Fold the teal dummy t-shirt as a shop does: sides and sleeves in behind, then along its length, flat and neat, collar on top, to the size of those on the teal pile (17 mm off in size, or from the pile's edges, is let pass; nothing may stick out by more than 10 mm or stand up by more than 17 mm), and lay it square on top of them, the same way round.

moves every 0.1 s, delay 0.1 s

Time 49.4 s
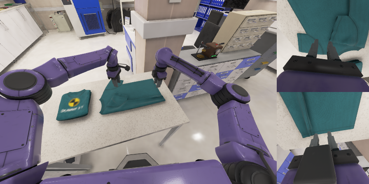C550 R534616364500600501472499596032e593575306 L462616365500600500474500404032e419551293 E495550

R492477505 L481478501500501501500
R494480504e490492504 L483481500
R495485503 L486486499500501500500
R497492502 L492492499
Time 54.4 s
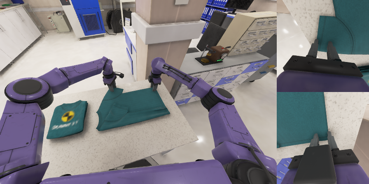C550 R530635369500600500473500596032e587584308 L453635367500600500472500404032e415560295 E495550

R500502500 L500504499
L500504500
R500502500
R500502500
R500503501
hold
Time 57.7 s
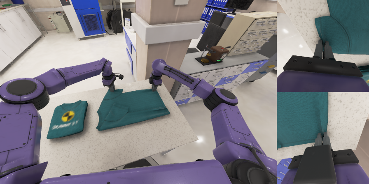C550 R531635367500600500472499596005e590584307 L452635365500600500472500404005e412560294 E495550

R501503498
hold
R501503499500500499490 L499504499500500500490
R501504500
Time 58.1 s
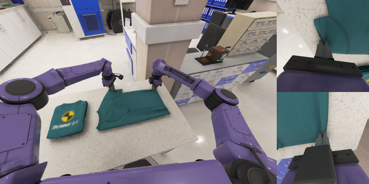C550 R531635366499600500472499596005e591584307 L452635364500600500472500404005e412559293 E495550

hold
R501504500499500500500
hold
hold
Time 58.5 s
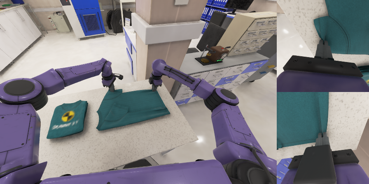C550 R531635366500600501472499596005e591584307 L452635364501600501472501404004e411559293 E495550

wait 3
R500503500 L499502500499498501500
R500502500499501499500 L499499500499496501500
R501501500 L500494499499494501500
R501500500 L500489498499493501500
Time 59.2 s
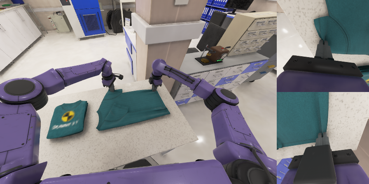C550 R531635366500600500473500596005e590584307 L452635364500600500475500403004e412559293 E495550

R501498499 L501483496499491501500
R501496498 L502479494500490500500
R501495497 L503477491500488500500
R501494496 L503477487500488500500
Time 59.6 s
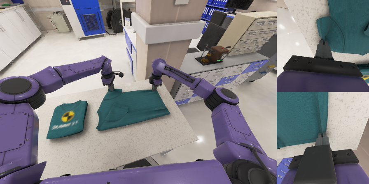C550 R531634365501600500473501596005e591583306 L452629362499600499485499401004e411555291 E495550

R501494495 L504477484500487500500
R501494495 L504478481500487500500
R502495494 L506480479500487500500
R502495494 L506482477500487500500
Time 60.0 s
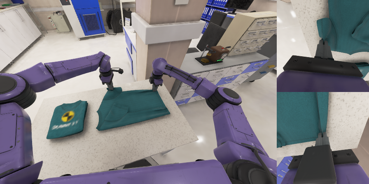C550 R532632364500600500473501596005e592582306 L454621357499600500500500400004e407550288 E495550

R502496493 L507484474499487500500
R502496492 L507486472499487500500
R502497491 L507489471499487500500
R502497492 L508492470500487500500
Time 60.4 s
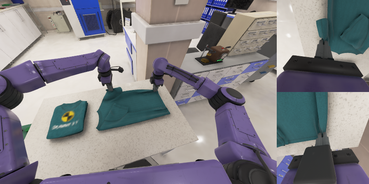C550 R532631362500600500473500596005e594581305 L456616349499600500513500401004e404547285 E495550

R502498492 L508494469500487500500
R503499492 L508496469500487500500
R502499491e508503495 L508499469499487500500
R503499491 L508501469499487500500
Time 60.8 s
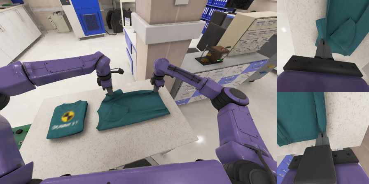C550 R533630358501600500473500596005e597581304 L459614338499600500530500405004e399545280 E495550

R502500492 L508504470499488500500
R502501492 L507506471500488500500
R502501492 L507510472500487500500
R502502493 L506512474500487500500
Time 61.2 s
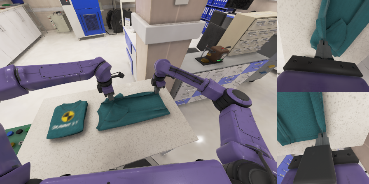C550 R534630356501600500473500596005e599581303 L461615328499600500544500410004e396545277 E495550

R502502494 L506514476500487500500
R502503494 L506515478499487500500
R501503495 L505517481500487500500
R501504495 L504518483500487500500
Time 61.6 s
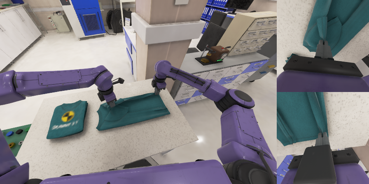C550 R535631353500600500473501596005e600581302 L464620319499600499557500418004e394546277 E495550

R501504496 L503519487500488500500
L502519490500489500500
R501503499 L502517493500490500500
R500503499 L501514496500491500500
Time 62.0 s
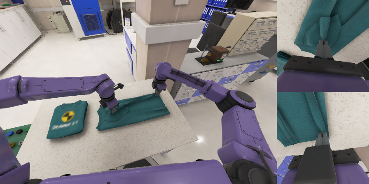C550 R535632352501600500473501596005e601582301 L465627315499600499568500427004e394549277 E495550

L501511497500493500500
L500508498500495500500
L500505499500497500500
hold
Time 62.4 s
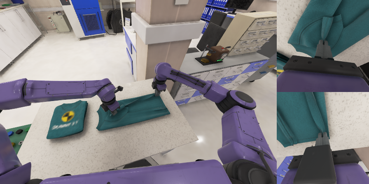C550 R535633352501600500473501596005e601582301 L465630314499600499574500433004e394550278 E495550

hold
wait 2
R501500498 L501500497
R501500497 L502499494
R502500495501500501500 L503499492501500499500
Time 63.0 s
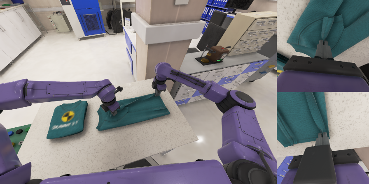C550 R535633352501600500473501596005e602582301 L465631314499600499574500433004e394550278 E495550

R502500495 L503499491
hold
hold
hold
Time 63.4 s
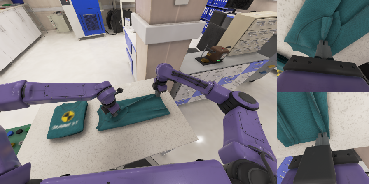C550 R535632350500600501473499596005e603582300 L466630311500600500574500433004e393550278 E495550

R500500500
hold
hold
R500500498500500500518 L501499499500500500518
R500500497 L503500497
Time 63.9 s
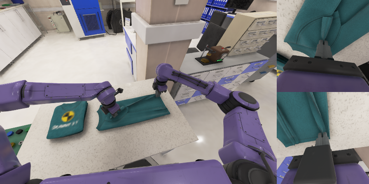C550 R535632350500600500473499596005e603582300 L466630311500600500574500433004e393550277 E495550

R501500494499500499500 L505500495
R502500492 L506500494
R502500490 L508499493
R502500489500499500500e505503496 L509500492500501500500
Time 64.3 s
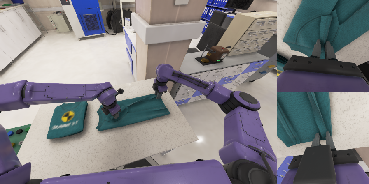C550 R536633348500600500473500596023e604581299 L467630310500600500574500433022e394550278 E495550

R503500489 L510500491
R503500489 L509500491
R503501489 L509500491
R502501489 L509500491
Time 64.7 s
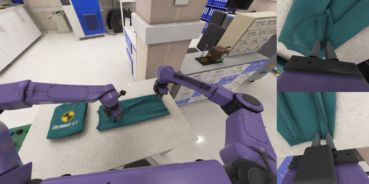C550 R537633345500600500472500596023e606582297 L471630307500600500574500432022e396550279 E495550

R503501489 L510500492
R503500488 L510500492
R503500488 L510500492
R503500489 L510501492
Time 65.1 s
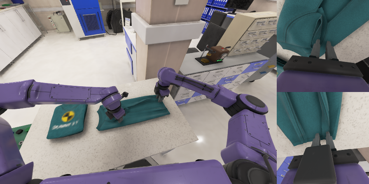C550 R538633341500600500472500596023e608582296 L474631304500600500574500432022e397549281 E495550

R502501489 L509501492
R502501491 L508500493
R502501492 L507500495
R502500494 L505500496
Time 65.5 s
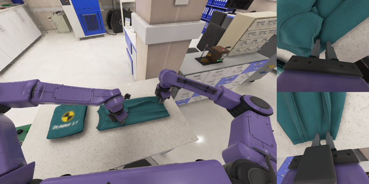C550 R538633338500600500472500596023e610582294 L477631302500600500574500432022e399549282 E495550

L503500497
hold
hold
L500500500
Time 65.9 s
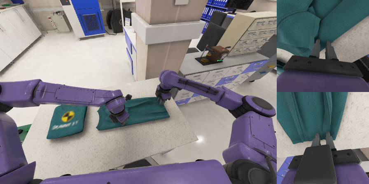C550 R539633336500600500472500596023e611581294 L478631300500600500574500432022e400549283 E495550

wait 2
R499500501500500500518 L501495500
L502490499500499500500
R499500503 L502483499500498501500
R499500503 L502479500500496501500
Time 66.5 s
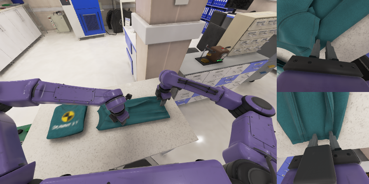C550 R539633337500600500472500596041e611581294 L479628300500600500574500433022e400548282 E495550

R499500504 L501477501500494500500
R499500504 L501477503500492500500
R499500505 L499479505499490500500
R499500505500501500500 L499480507500490500500
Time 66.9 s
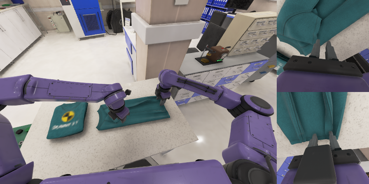C550 R538633338500600500472500596041e610581295 L479620301500600500580500439022e400545281 E495550

R499500505e497505502 L497482509500490500500
R499500504e497504502 L496484510500491500500
R499500503 L496487510500492500500
R499500503 L496491508500494500500
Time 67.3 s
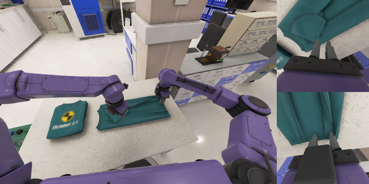C550 R538633339500600500473500596041e609582295 L478614304500600500586500449022e399543279 E495550

L497495505
L498498503500498500500
hold
L500500500
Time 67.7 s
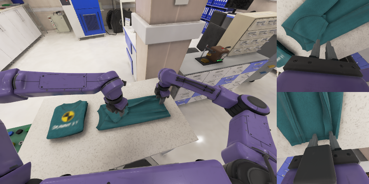C550 R538633340500600500473500596041e609582296 L477613306500600500588500452022e399543278 E495550

hold
hold
R500498500500499500494 L500499502500499500512
R500497499 L500499505
R501497497 L500498508500497500500
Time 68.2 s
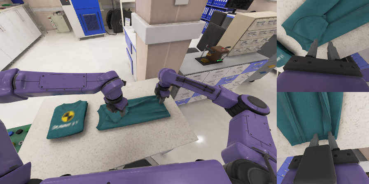C550 R538633340500600500472500596035e609582296 L477613306500600500588500452034e399543279 E495550

R502498494 L500498510500496500500
R503499491 L500498513500495500500
R503500488 L501497516500494500500
R504500487 L502497518500493500500
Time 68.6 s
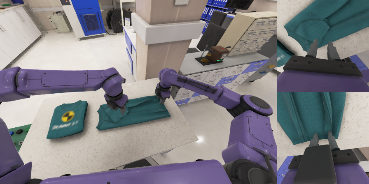C550 R539632337500600500472500596035e611581294 L477612311500600500590500457034e400543280 E495550

R504499486 L504497520500492500500
R504496487 L505497522500491500500
R503492488 L507497523500491500500
R502487489 L508498523500491500500
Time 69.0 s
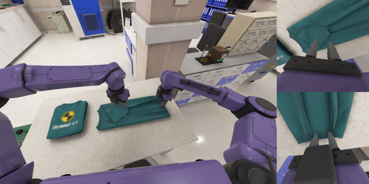C550 R540632333500600500472500596035e613581292 L478611317500600499594500465034e403543281 E495550

R502483489 L510499522501490500500
R502486490500503500500 L512499521501490500500
R501490492500506500500e503497497 L514499520501490500500
R501493492500511500500e503499497 L515499519500490500500
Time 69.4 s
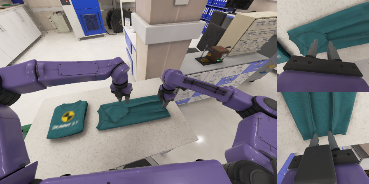C550 R541626329500600500475500597035e615578291 L482611325500600500597500478034e410543286 E495550

R500492492500515500500 L517499518500490500500
R500491490500519500500 L518500517500490500500
R500491489500521500500 L520500515501490500500
R501491489500521500500 L522500514501491500500
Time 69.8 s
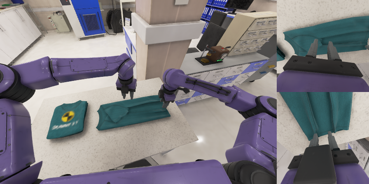C550 R541624326500600500495500600035e616576289 L488611331500600499599500490034e417544289 E495550

R501492490500521500500 L524501514502492500500
R501493490499521500500 L528502514502492500500
R501494490499522501500 L531503513502492500500
R501494490500522501500e504497495 L534504512502492500500
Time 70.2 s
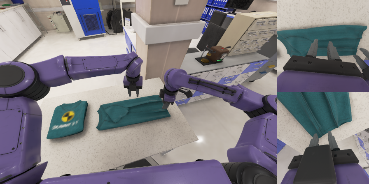C550 R541622323500600500517500599035e617573288 L496611335499600500600501498034e424544292 E495550

R501495491500522500500 L535505512502492500500
R501496492500522500500 L536506511502492500500
R501497492500521500500 L536507511502492499500
R501499492500521500500 L536507510503492499500
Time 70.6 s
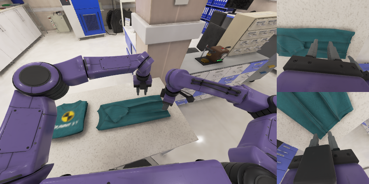C550 R541620320500600501545500589035e618571286 L509613340499600502600501509034e439548295 E495550

R501499493499521500500 L534508510503492500500
R501500494499522500500 L532508509502493500500
R501501494500522500500 L529508508502494500500
R501501494500522500500 L527509507501496499500
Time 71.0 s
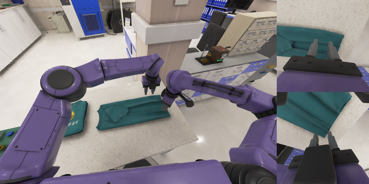C550 R542620318500600500566500575035e619569285 L521616343498600504598501518034e451551296 E495550

R501502494500521500500e502500497 L525509506501497500500
R501502494500521500500 L522510505
R502504494500521500500 L520510504500498500500
R502504495500522500500 L517510504
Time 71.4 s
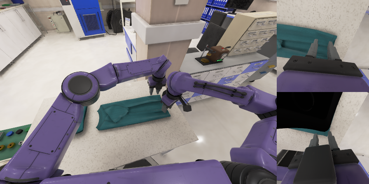C550 R542620316500600500583500556035e620569284 L529619345498600504598501521034e461556295 E495550

R501505496500522500500 L515509503501498499500
R501505496500521500500 L512508503
R501505497500519500500 L510507502
R501504497500515500500 L508506501
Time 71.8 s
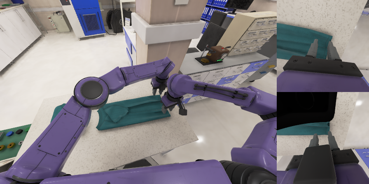C550 R543622314500600500593500536035e621568283 L533622346499600505597500523034e466559294 E495550

R501504498500511500500 L506504501
hold
R500501500500503500500 L501501501
L500501500500499500500
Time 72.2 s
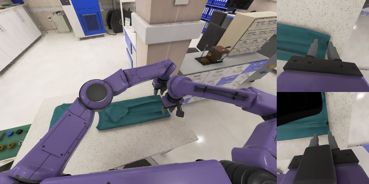C550 R543623314500600500597500524035e621568283 L535623346499600505597500523034e469561294 E495550

hold
L500500500
hold
hold
Le498505502
